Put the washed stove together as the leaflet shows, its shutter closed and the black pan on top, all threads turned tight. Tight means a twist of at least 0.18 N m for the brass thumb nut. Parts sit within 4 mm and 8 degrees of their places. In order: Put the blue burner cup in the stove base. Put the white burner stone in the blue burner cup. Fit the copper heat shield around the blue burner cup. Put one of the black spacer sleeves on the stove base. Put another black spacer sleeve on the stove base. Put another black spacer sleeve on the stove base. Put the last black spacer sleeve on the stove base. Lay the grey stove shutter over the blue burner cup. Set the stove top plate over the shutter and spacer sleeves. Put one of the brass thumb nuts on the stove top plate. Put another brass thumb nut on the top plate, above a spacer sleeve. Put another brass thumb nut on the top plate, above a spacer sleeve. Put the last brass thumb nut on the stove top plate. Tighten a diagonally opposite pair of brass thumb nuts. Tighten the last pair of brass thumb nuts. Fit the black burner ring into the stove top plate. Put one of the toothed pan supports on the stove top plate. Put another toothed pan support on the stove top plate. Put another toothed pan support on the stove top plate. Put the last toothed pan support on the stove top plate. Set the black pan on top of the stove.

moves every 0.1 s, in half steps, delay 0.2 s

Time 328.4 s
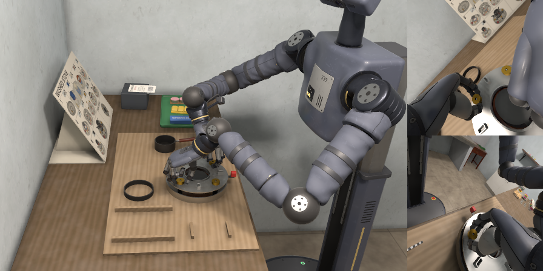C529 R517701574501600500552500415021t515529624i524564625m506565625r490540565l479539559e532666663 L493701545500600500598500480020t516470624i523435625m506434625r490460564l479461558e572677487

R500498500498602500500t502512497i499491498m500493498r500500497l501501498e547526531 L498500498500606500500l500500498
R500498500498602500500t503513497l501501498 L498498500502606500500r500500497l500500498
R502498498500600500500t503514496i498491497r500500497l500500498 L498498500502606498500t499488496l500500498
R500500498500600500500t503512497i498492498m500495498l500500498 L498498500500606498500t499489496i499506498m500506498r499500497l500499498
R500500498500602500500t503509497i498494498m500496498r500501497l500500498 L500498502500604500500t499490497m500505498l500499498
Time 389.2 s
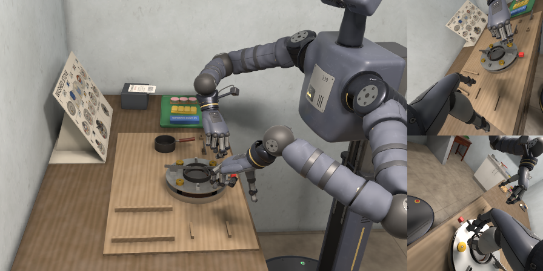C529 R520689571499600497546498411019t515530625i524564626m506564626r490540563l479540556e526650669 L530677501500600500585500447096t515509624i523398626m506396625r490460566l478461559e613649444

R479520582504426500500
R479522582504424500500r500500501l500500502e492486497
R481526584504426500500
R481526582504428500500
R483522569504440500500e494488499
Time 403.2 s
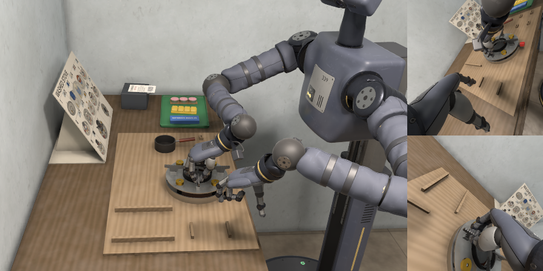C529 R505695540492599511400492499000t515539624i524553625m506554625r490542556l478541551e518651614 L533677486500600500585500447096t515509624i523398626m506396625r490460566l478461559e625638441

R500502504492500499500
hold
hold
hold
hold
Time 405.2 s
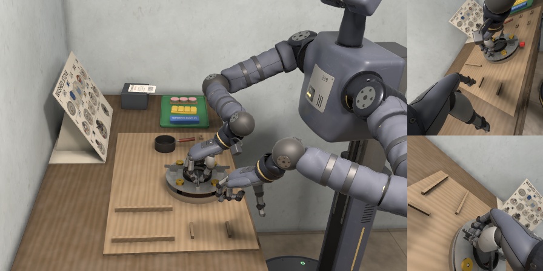C529 R505694540493600504400493500005t515536624i524556625m506557625r490542556l478541551e518653618 L533677487500600500585500447096t515509624i523398626m506396625r490460566l478461559e625638441

R459482598500474496500t500478500i500520500m500521501l501498505e490476630
R456498612498470496500t500474500i500523500m500521501r500499506l500500504e506478648
R456508614498470496500t500473500i500527500m500526500l500500502e522476653
R456512612500470496500t500478500i499521500m500524500r500500504l500500502e537474645
R454514610500470498500r500500502e550472636
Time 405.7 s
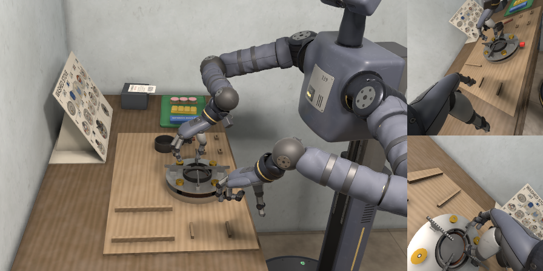C529 R496689564496600502403497478054t515511625i524580625m506580626r490540562l478540556e516646645 L533677487500600500585500447096t515509624i523398626m506396625r490460566l478461559e625638441

R454518612498470498500i500507500r500500502l500500502e559468623
R454520612498470496500
R456520612498470496500i500502500
R457520606498472498500l501500501
R459520598498474498500
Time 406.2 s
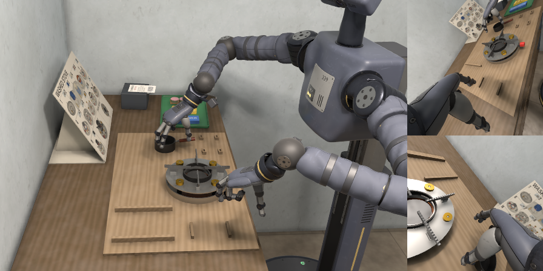C529 R484694595499600501413500450092t514494624i524600626m506601626r490540566l478539559e530638681 L533677487500600500585500447096t515509624i523398626m506396625r490460566l478461559e625637441

R468518577500478498500
R476512554500484500500
R489506529
R497502510500498500500
R500500500
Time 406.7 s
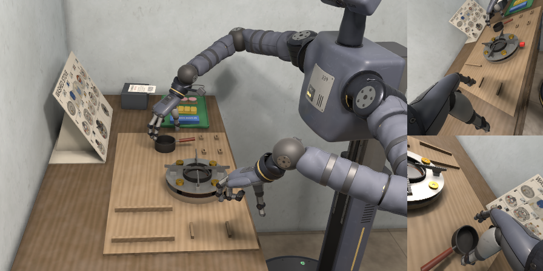C529 R475698617500600500425500434092t514494624i524600626m506601626r490540566l479539559e541632694 L533677487500600500585500447096t515509624i523398626m506396625r490460566l478461559e625637441

hold
hold
hold
R500522500
R502542498t501504500i500496500m500496500
R502548498t501505500
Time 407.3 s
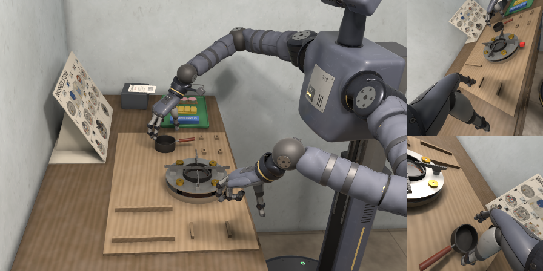C529 R475698617500600500425500434092t514494624i524600626m506601626r490540566l479539559e542632694 L533677487500600500585500447096t515509624i523398626m506396625r490460566l478461559e625637441

R500540500t500504500i500496500m500496500e495510493
R500524500t500504500i500496500m500495500e494502495
Rt500505500i500496500
Ri500496500m500495500
Rt500504500i500496500m500495500
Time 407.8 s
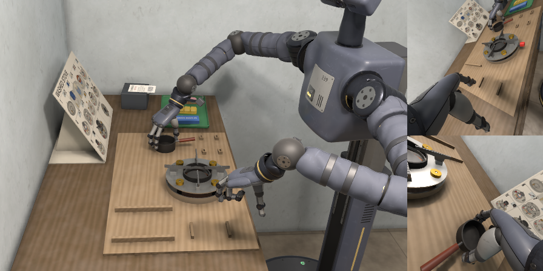C529 R475709617500600500425500434081t515499625i523594626m506595626r490540566l479539559e540635693 L533677487500600500585500447096t515509624i523398626m506396625r490460566l478461559e625638441

Rt500504500i500496500m500495500
Rt500501500i500501500m501500500
Rt500511500i500496500m500496499r500500499l500500499
Rt501522499i499491500m500491499r500500497l500500497
Rt501529498i499486500m500486498
Rr500500497l501500497
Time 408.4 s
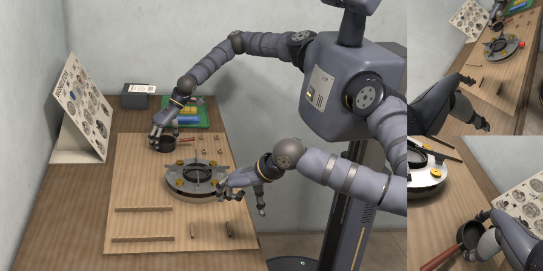C529 R475709617500600500425500434071t515504624i524590625m506591625r490540566l479539559e540635693 L533677487500600500585500447096t515509624i523398626m506396625r490460566l478461559e625638441

R500496500t501529497i499485500m500484498r500500497
R500476498500498500500r500500497l500501498
R505454490500496500500r500500497l500500498
R520438466500488500500
R533430437500478500500r500501497l500501498
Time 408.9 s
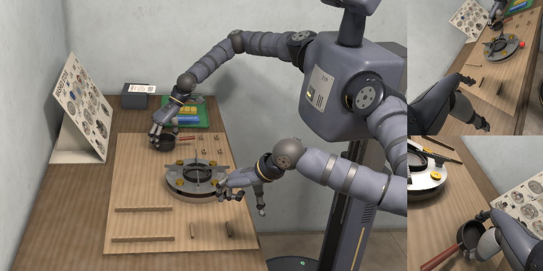C529 R475705616500600500425500433069t515505625i524589625m506590625r490540561l479540554e540635693 L533677487500600500585500447096t515509624i523398626m506396625r490460566l478461559e625638441

R543436416500470500500
R548450405500464500500
R553460397500462500500r499501499l500501499e455496455
R555470395500462498500e450500444
R555478395500462498500e448504436
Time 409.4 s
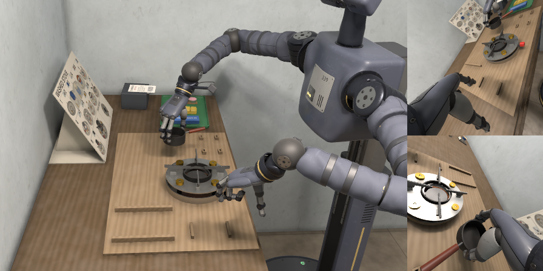C529 R486689596500600500445500416069t515505625i524589626m506590625r491541558l479541552e535632689 L533677487500600500585500447096t515509624i523398626m506396625r490460566l478461559e625638441

R555484395500462500500r500501499l500500499e449504428
R553490397500464500500
R548500407498468500500
R535512433498476500500
R522520460500484500500
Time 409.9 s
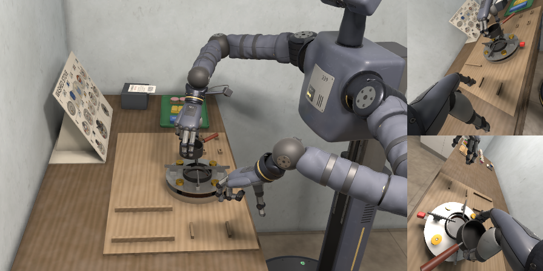C529 R501685567500600501478501402069t515505625i524589626m506590625r490542556l478542551e521633671 L533677487500600500585500447096t515509624i523398626m506396625r490460566l478461559e625637441

R510514483
hold
hold
hold
R500500502498500498500
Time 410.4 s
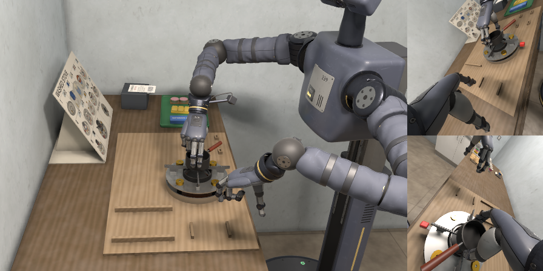C529 R505688559500600500488500401069t515505625i524589626m506590625r490542556l478542551e517636661 L533677487500600500585500447096t515509624i523398626m506396625r490460566l478461559e625638441

R500502504498500496500
R500506504500500496500
R500510502
R500510500
R500508500
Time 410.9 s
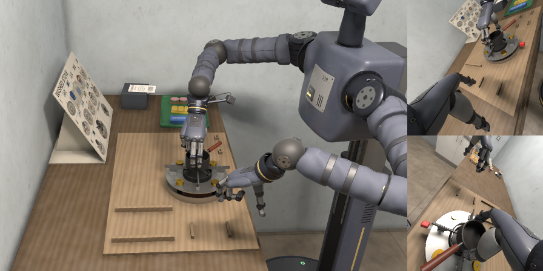C529 R505689559502600500488500401069t515505625i524589626m506590625r490542556l478542551e518636662 L533677487500600500585500447096t515509624i523398626m506396625r490460566l478461559e625638441

R502506500
R502502500
hold
Rt503529496r500501499
Rt502522498i499489500m500488499
R500500500t501507500i500496500m500496500r499500500
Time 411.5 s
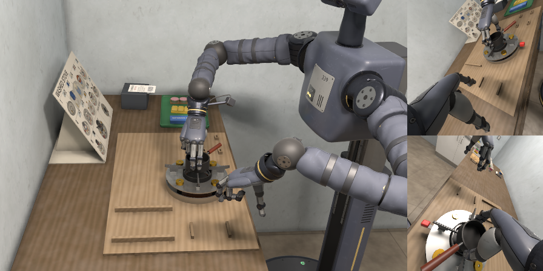C529 R505690559502600500488500401069t515506625i524589626m506590625r490542556l478542551e518637662 L533677487500600500585500447096t515509624i523398626m506396625r490460566l478461559e625637441

Rt500499500i500501500m500501500r500499501
Rt500498500i500502500m500502500
R500496500t500498500i500503500m500503500
R500480500t500497500i500504500m500504500
R500462504t500493500i500506500m500506500r500499502l500499504
R498454520500504500500r500499506l500499503
R496454540500508500500l501498505
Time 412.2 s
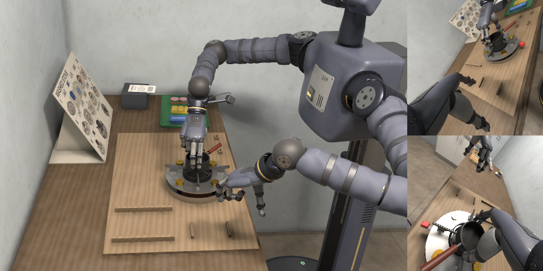C529 R505687559502600500488500401079t515501624i524594625m506595625r490542557l478542551e518637662 L533677487500600500585500447096t515509624i523398626m506396625r490460566l478461559e625638441

R494464574500514500500l500500503e529470567
R491478606500518502500r500500502l500500503
R489488620500520502500r500500502l500500502
R489494622502522500500r500500502
R489498620502522500500r500500502l501500501
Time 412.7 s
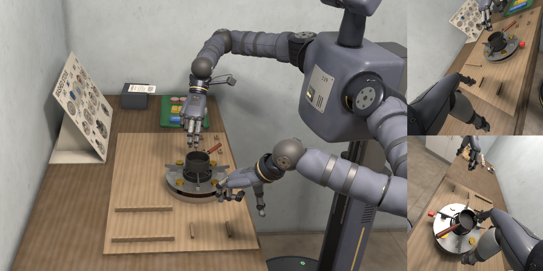C529 R503678578501600499476500403088t515495624i524598625m506598625r490541563l478540557e525630677 L533677487500600500585500447096t515509624i523398626m506396625r490460566l478461559e625638441

R488498617500522500500l501500501
R490498614500522500500
R491500606502520500500r500500501l500499501
R491500586502514500500
R494500560502510500500
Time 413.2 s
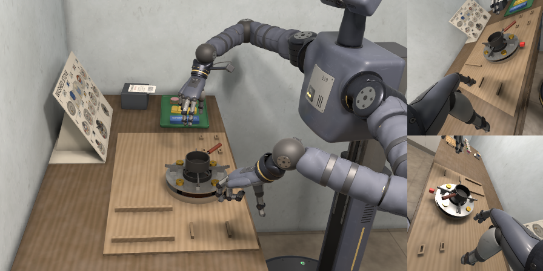C529 R500677611500600499456500410088t515495624i524598625m506598625r490541565l479540559e548625700 L533677487500600500585500447096t515509624i523398626m506396625r490460566l478461559e625638441

R497500530500506500500
R499500508500502500500
hold
hold
hold
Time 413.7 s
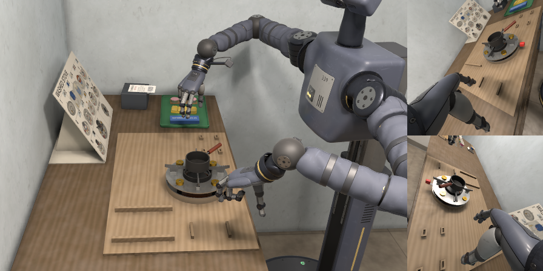C529 R499677622500600500450500414088t515495624i524598625m506598625r490541566l478539559e559622706 L533677487500600500585500447096t515509624i523398626m506396625r490460566l478461559e625638441

hold
hold
hold
hold
hold
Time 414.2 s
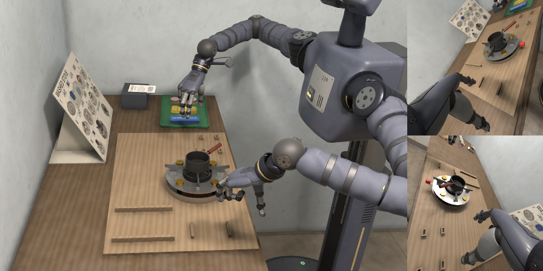C529 R499677622500600500450500413088t515495624i524598625m506598625r490541566l478539559e559622706 L533677487500600500585500447096t515509624i523398626m506396625r490460566l478461559e625638441

hold
hold
hold
hold
hold
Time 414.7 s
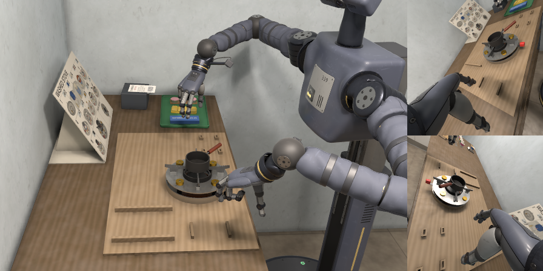C529 R499677622500600500450500413088t515495624i524598625m506598625r490541566l478539559e559622706 L533677487500600500585500447096t515509624i523398626m506396625r490460566l478461559e625638441

done
